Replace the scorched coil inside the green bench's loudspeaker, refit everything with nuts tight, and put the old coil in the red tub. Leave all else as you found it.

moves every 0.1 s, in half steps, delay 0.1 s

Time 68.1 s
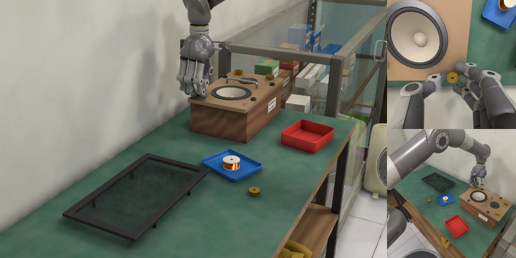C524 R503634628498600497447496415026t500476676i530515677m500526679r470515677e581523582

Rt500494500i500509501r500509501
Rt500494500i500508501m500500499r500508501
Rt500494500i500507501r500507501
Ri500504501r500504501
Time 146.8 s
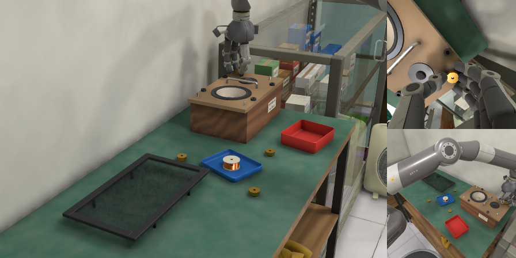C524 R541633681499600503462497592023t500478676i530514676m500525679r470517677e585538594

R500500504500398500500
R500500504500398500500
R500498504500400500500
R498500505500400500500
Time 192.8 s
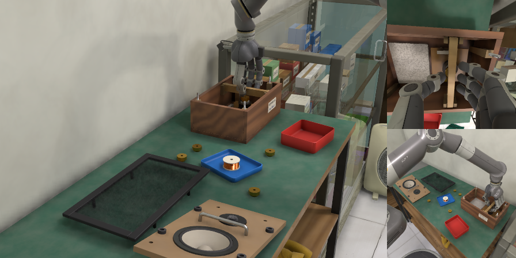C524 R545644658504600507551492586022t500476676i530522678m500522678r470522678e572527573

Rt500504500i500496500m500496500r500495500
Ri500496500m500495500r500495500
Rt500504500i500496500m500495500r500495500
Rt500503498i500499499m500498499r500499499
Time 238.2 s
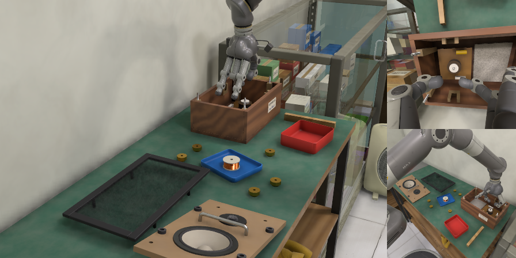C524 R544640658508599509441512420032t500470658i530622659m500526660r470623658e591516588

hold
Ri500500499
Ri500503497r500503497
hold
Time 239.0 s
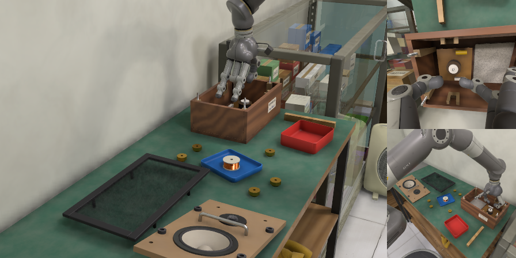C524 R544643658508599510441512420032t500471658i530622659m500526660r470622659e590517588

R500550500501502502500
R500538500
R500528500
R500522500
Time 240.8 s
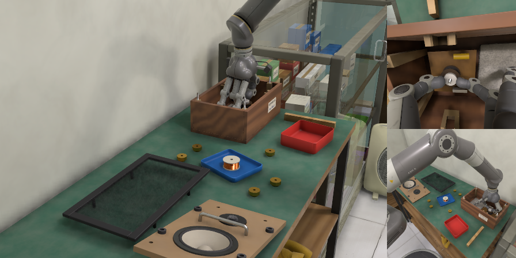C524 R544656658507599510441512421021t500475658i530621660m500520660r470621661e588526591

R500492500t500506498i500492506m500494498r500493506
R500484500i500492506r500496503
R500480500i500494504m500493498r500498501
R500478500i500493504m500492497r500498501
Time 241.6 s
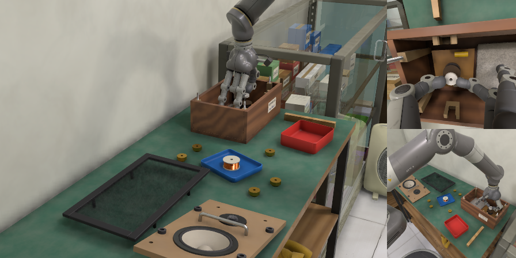C524 R544650658507599510441512420020t500477658i530606671m500520660r470607670e589521590

R500448500i500498501r500497502
R500462500i500498501r500497502
R500480500
Rr500500499
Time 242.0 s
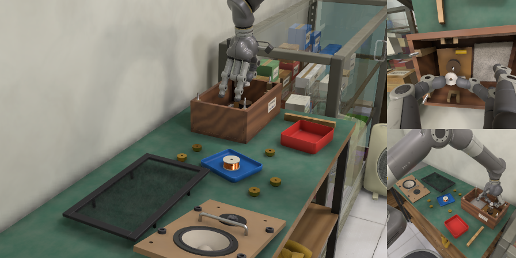C524 R544639658507599510441512420020t500477658i530601674m500520660r470603673e591515588

hold
Ri500499500r500500499
R498496496500504500500r500496502
R496468484500530500500i500498500r500493503
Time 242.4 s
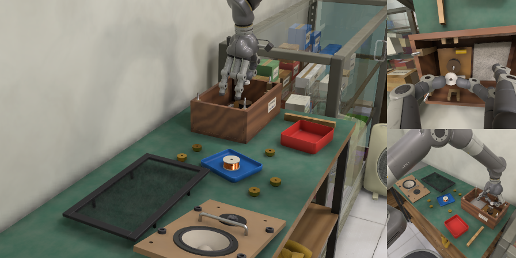C524 R544638658507599510441512420020t500477658i530599675m500520660r470602673e592515587

R493440465498560501500i500497501
R486436437498580501500i500496502r500496502
R484452411498588501500
R480468400500586500500
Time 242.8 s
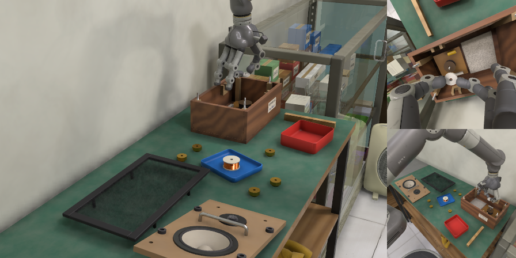C524 R543628650509599506414511450020t500477658i530596675m500520660r470595676e590509580

R480478395499584498500e477470428
R479488393497580499500e478474430
R479494393498574501500
R481496394498572501500
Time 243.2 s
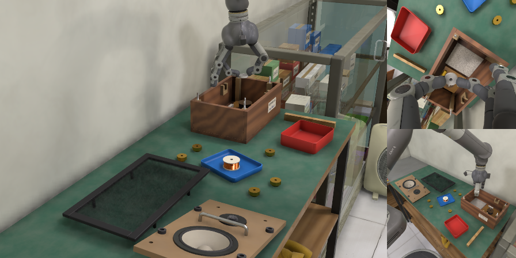C524 R538623627510599499401510511020t500477658i530595677m500520660r470595676e585501565

R481498392500572500500
R481500392500572500500
R481502392500572500500
R481506394500576500500
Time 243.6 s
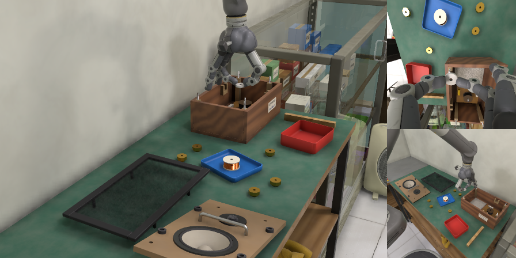C524 R534623603508600495422509562020t500477658i530594677m500520660r470595676e584496550

R479516393498582501500
R481530397500586500500
R482542403500592500500
R486560415503596501500e474524426
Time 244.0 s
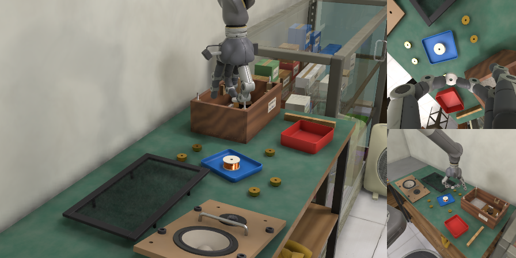C524 R529626580503600492472509596020t500477658i530594677m500520660r470595676e582494535

R490576431503596501500e466538428
R492584452503588501500
R494582472501574502500
R497566486501554502500
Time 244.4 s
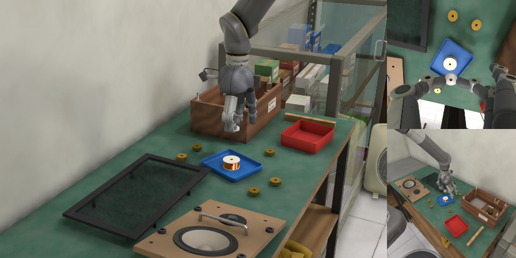C524 R526642564497600494542507591020t500477658i530594677m500520660r470595677e575501520

R500544496500534500500
R502522499500516500500
hold
hold
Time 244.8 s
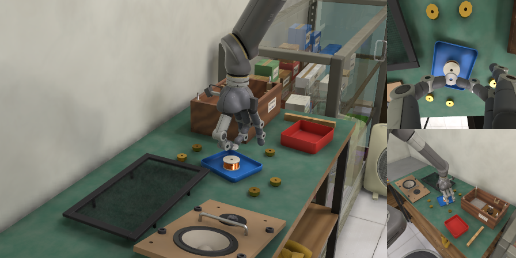C524 R526653562496600495566507575020t500477658i530594677m500520660r470595677e570509517

hold
hold
hold
hold
R496522500
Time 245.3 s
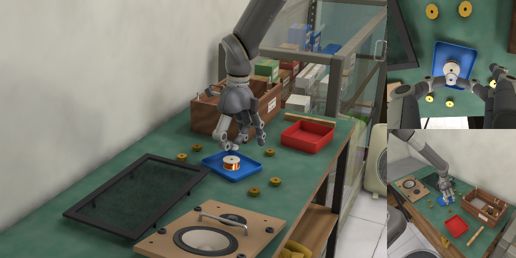C524 R526653563496600495566507575020t500477658i530594677m500520660r470595677e570509517

R494544501500498500500
R494546501
R498532501
R500514500
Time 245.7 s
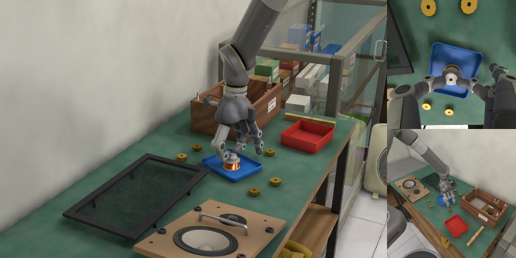C524 R525661563496600495565507575020t500477658i530594677m500520660r470595677e567514518

R500504500501500502500
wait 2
Rt500504498m500494498
Rt500501499m500498499
Rt500499500m500501500
Rt500498500m500502500
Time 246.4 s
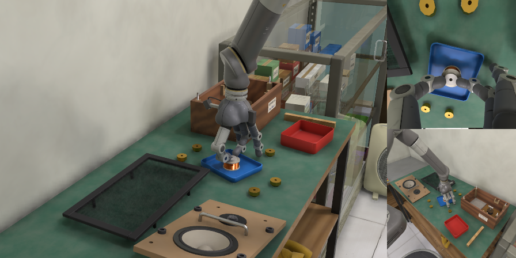C524 R525662563495600495565507575020t500476658i530594677m500520660r470595677e566515519

Rt500496500m500504500
Rt500495500m500505500
Rt500497500i500515492r500515492
Ri500520488r500520488
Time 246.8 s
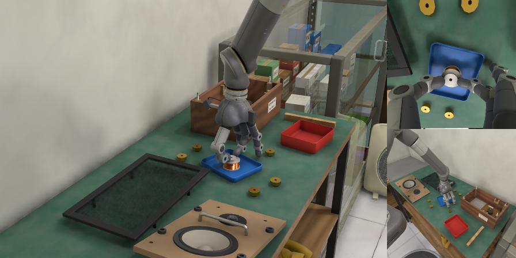C524 R525662563495600495565507575026t500473658i530594677m500523660r470595677e566515519

Ri500521487r500521487
Ri500516489r500516489
Ri500512491r500511491
Ri500507494r500507494
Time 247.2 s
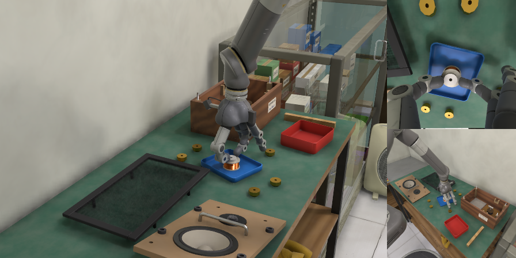C524 R525662563495600495565507575030t500472658i530617664m500525660r470617663e566515519

hold
Ri500503497r500505496
Ri500505496
R500496500
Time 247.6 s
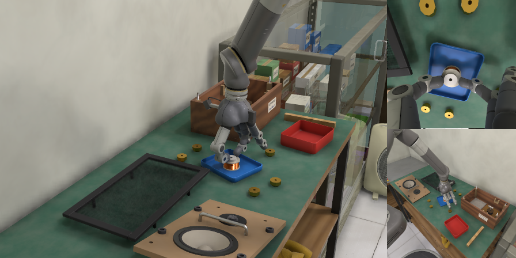C524 R525662563495600495565507575030t500472658i530621661m500525660r470621660e566515519

R500482500i500503497
R500468500
R500468500
R500476500
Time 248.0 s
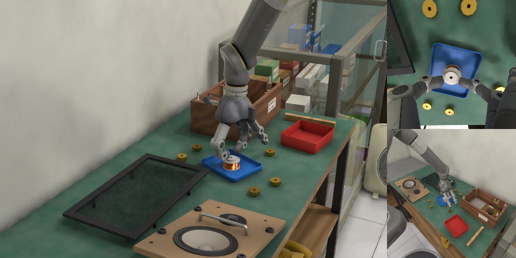C524 R525658563495600495565507575030t500472658i530625657m500525660r470625657e567512518

R501488502
hold
hold
hold
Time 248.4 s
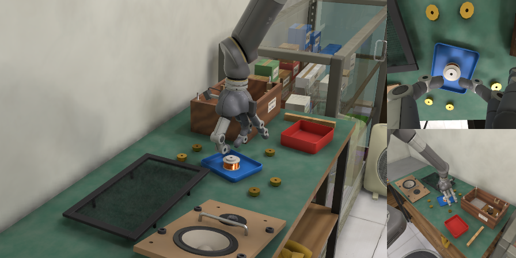C524 R525655563495600495565507575030t500472658i530625657m500525660r470625657e569510517

Rt500498503i500498502m500503503r500498502
Rt500485513i500490508m500517513r500490508
Rt500464520i500478515m500540520r500479515
Rt500449517i500472518m500550516r500475517
Rt500450506i500475514m500544506r500475514
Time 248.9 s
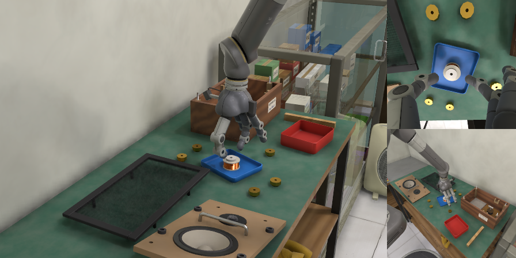C524 R525655563495600495565507575077t500451674i530611667m500551677r470612667e569510518

Rt500467499
Rt500482496m500515498r500490504
hold
hold
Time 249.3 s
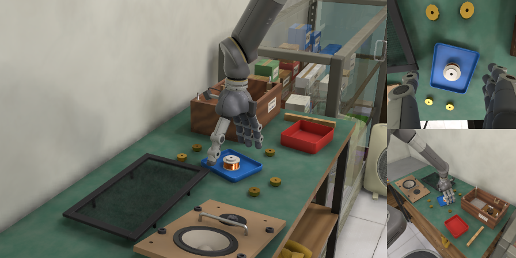C524 R525655563495600495565507575152t500409677i530591678m500588679r470591678e569510518

R501466502500498500500t500507499i500491500m500491499r500491500
R502432508t500512500i500487500m500488500r500488500
R504412520502496499500t500511500i500489500r500489500
R506408533503494496500t500509499i500489499m500490499r500490499
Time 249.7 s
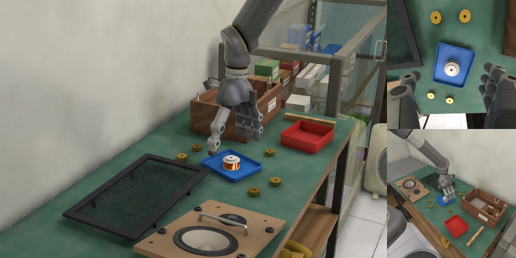C524 R525645564495600495564507576140t500417676i530580678m500580679r470580679e572506517

R509414550503494496500t500507500i500489500m500489500r500489500
R513426566503496496500t500507500i500489500m500489500r500489500
R517440582503496496500t500507500i500488500m500488500r500488500
R517456591503494496500t500507500i500488500m500489500r500489500
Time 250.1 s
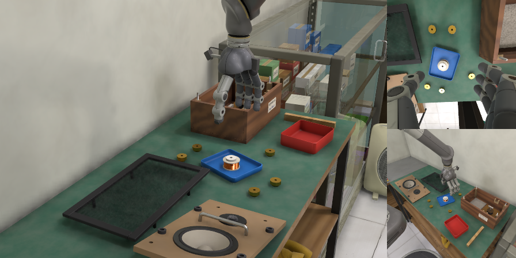C524 R528627576497600497561504579119t500425676i530568678m500568678r470568678e579497519

R518470597t500507500i500488500m500489500r500489500
R519480599501496497500t500508499i500488500m500488500r500488500
R520488600504496498500t500509499i500488500m500488500r500488500
R520494600504496498500t500510500i500488500m500488500r500488500
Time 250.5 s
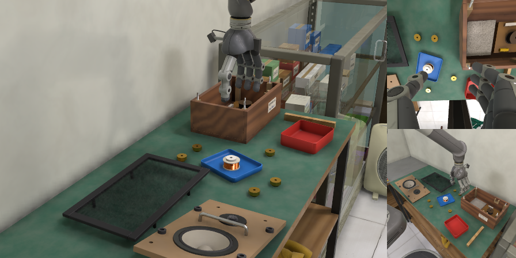C524 R532621597499600498559502581097t500433676i530553678m500554678r470554678e579496529

R519498599502496499500t500511500i500489500m500489500r500488500
R520500600502496499500t500511500i500495500m500495500r500495500
R520500600504496498500t500511500i500496500m500495500r500495500e487530557
R520500600504496500500t500510500e490532558
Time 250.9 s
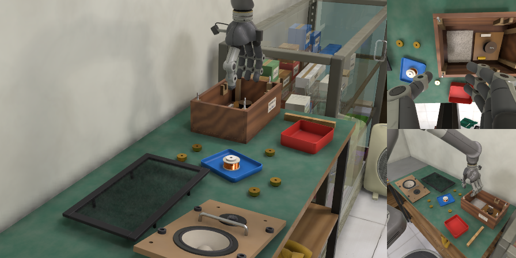C524 R536621620501600500556500583075t500445676i530543678m500543678r470543678e577501543

R519506599504496500500t500506500i500499500m500499500r500499500
R522512600502496499500t500508499i500494499m500494499r500494499
R521520598504496498500t500503500i500499500m500499500r500499500
R518530592504496500500t500505500
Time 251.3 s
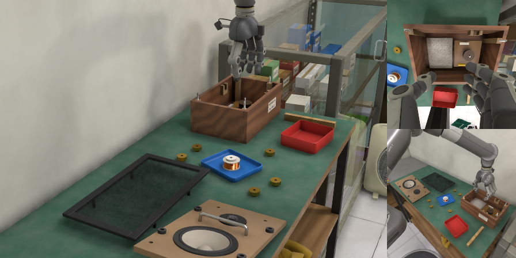C524 R541623642502600502553498585063t500453676i530539678m500539678r470539678e575509557

R515544574504496500500t500511499i500496500m500497500r500496500
R512554555504496500500t500503500i500501500m500501500r500501500
R505548531
R501536511503498501500r500503500
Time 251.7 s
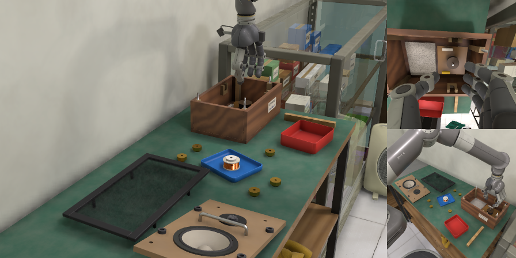C524 R544633657503600504551495586055t500460675i530538678m500538678r470538678e575520570

R498518501
R499506498m500501500
Rt500499500
hold
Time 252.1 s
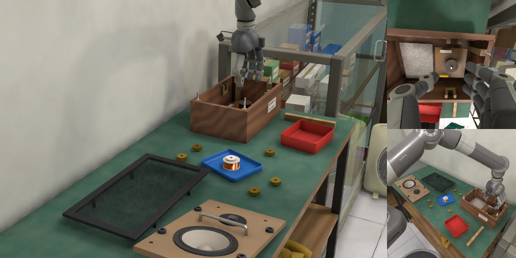C524 R544636658502600505550495586059t500458676i530540678m500540678r470540678e574523572

hold
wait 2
R500526500
R500554500
R502568499
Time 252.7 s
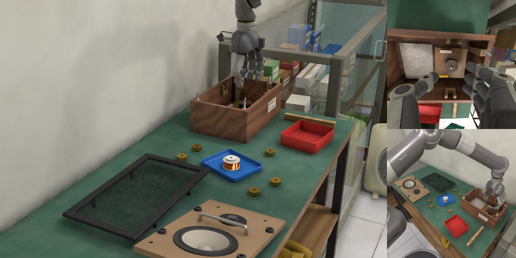C524 R544638658502600505550495586059t500458676i530540678m500540678r470540678e574524572

R500564500500500500500
R502552499
R500542500500500500500
R500532500
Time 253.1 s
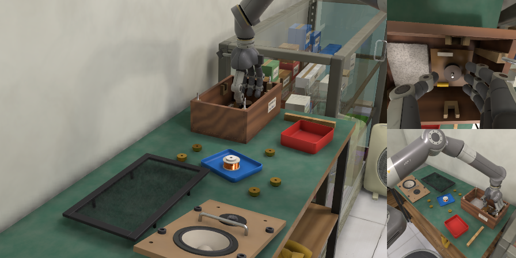C524 R544652658503600504550495586059t500458676i530540678m500540678r470540678e572532575

R500524500
R502514499
hold
hold
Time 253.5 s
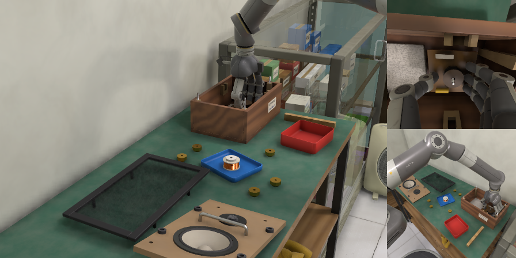C524 R544657658503600504550495586059t500458676i530540678m500540678r470540678e572535577

hold
Rt500504500i500496500m500496500r500496500
Rt500512500i500488500m500488500r500488500
Rm500488500r500488500
Rt500504500i500499500m500499500r500499500
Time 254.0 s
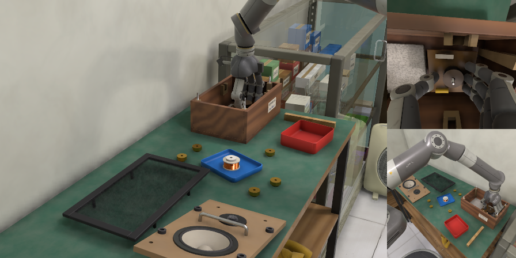C524 R544657658503600504550495586053t500461676i530536678m500537678r470537678e572535576

Rt500499500m500501500
Rt500502498i500503499m500499498r500503499
Rt500507498i500498499m500496499r500498499
Rm500496499
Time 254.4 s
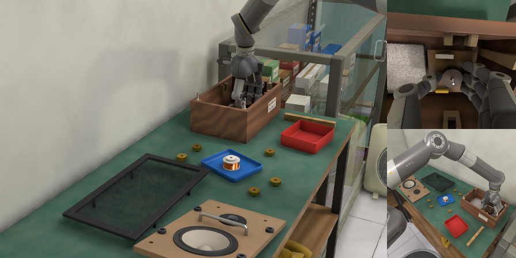C524 R544657658503600504550495586046t500466675i530534678m500535678r470534678e572535576

R500498500t500509498i500495499m500493499r500494499
R500486500i500495500m500492499
R500476500m500491499r500496500
R500470500i500497500m500489498r500497500
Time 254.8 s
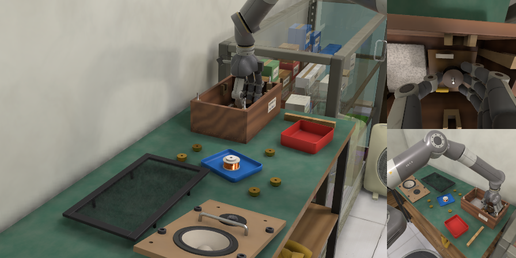C524 R544655658503600504550495586044t500469675i530529677m500536678r470528677e572534576

R500470500t500507499i500497500
R500468500t500508499m500488498r500498500
R500468500r500498500
R500468500i500498500
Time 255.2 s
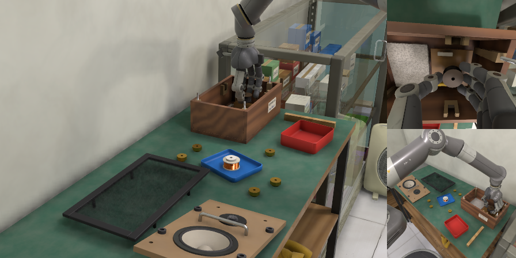C524 R544649658503600504550495586043t500469675i530526677m500535679r470526677e572530575

R500464500t500509498m500487497r500498500
R500454500
R500446500
R500452500
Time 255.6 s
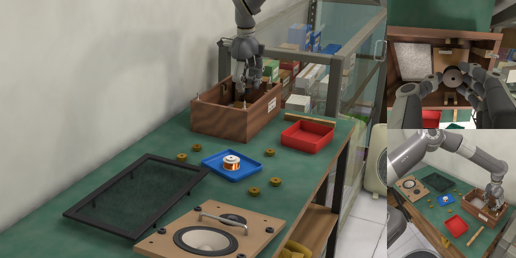C524 R544640658503600504550495586043t500469676i530524677m500535679r470524677e574526573

R500468500
R500484500
R500494500
hold
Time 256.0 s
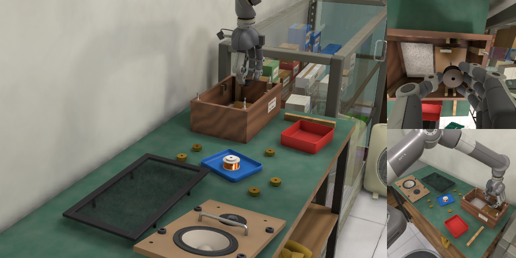C524 R544634658503600504550495586043t500469676i530524677m500535679r470524677e575522572

hold
R510468485500504500500e500476479
R524440469500506500500
R545444444500506500500t500509498i500499500m500486497r500499500
R561472424500508500500
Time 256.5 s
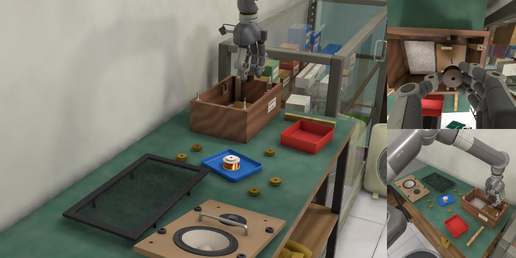C524 R546628655503600504552495585043t500469676i530524677m500535679r470524677e575516568

R565496415499508498500
R567508414499506498500
R567516414499506498500
R567520414499506498500
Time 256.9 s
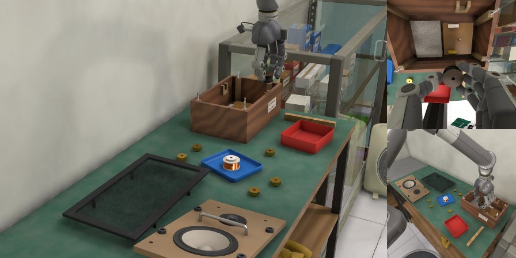C524 R560625637503600505556495582043t500469676i530523677m500535679r470523677e580501555

R568524416499506498500
R566526416499506498500
R563534418499506498500
R561542424500508500500
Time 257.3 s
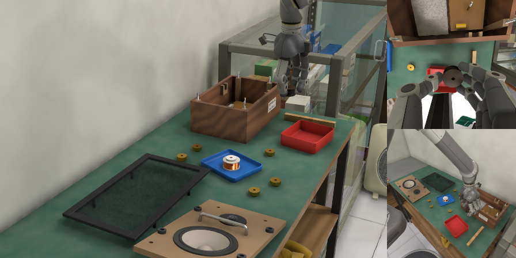C524 R575631618503600505560495580043t500469676i530523677m500535679r470523677e586492546

R552554436498508501500
R540560451497506499500
R523554472499504498500
R509538486
